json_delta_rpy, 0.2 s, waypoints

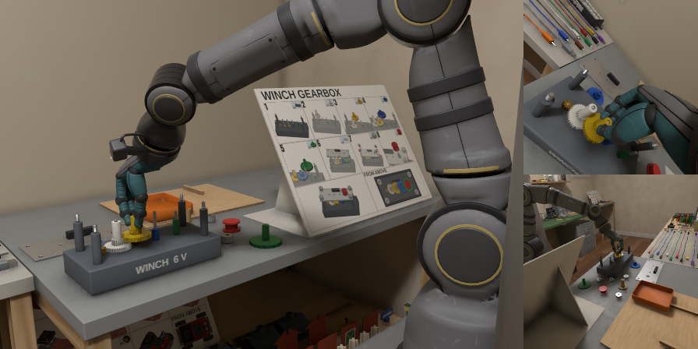R 480 194 79, 0 0 -100, 100 -1 0, 6, tips 14 30 104, 20 49 105, 6 48 105. Base. Camera -160 508 290, 73 -65 -20, -67 -75 -1

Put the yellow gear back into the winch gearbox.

{"arm": {"position": {"x": 0.2, "y": -0.1, "z": -1.8}, "grip": 0.00, "thumb": {"thumb_x": 1.2, "thumb_y": 4.7, "thumb_z": -1.3}, "index": {"index_x": -0.7, "index_y": -3.0, "index_z": -1.0}, "middle": {"middle_x": 0.0, "middle_y": -1.2, "middle_z": -0.4}}, "base": {"forward": 0.0, "left": 0.1, "turn_left": 0.0}}
